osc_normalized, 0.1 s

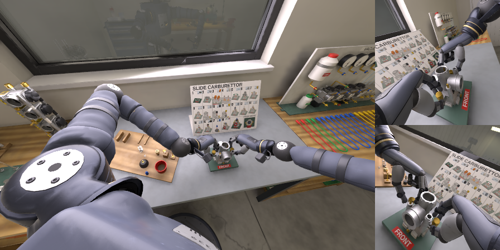R 516 30 83, -11 34 -93, 50 83 24, 18, tips 15 28 124, 23 62 126, 6 59 125, -10 41 56, -22 42 51. L 450 102 85, 19 -37 -91, -97 9 -24, 18, tips 15 -30 124, 24 -63 126, 7 -63 126, -10 -43 56, -22 -42 51. Base. Head 32 48. Camera 117 42 632, 56 36 -74, 54 -84 0

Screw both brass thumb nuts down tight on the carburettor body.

[0.006, -0.004, -0.004, 0.003, 0.001, 0.248, 0.45, 0.000, 0.000, 0.000, 0.000, 0.000, 0.000, 0.000, 0.014, 0.001, 0.000, -0.003, 0.019, 0.000, -0.007, 0.017, -0.005, -0.005, 0.001, -0.004, -0.002, 0.244, 0.47, 0.000, 0.000, 0.000, 0.000, 0.000, 0.000, 0.000, 0.000, 0.000, 0.002, 0.006, 0.025, -0.001, 0.006, 0.016, 0.000, 0.000, 0.000, 0.000, 0.000]
